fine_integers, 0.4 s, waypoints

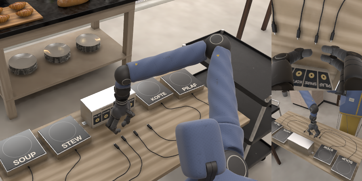R 683 -391 68, 1 0 -100, 9 100 0, 24, tips 0 -24 159, 15 22 160, -15 22 160. Camera -129 580 1371, 46 -62 -64, -77 -64 6
68289,-39096,6752,1363,31315,11,2406,0,-2425,15910,1517,2231,15991,-1517,2231,15991

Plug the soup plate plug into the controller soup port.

64761,-38822,1352,1219,31321,23,2403,0,-2435,15922,1517,2251,15991,-1517,2251,15991
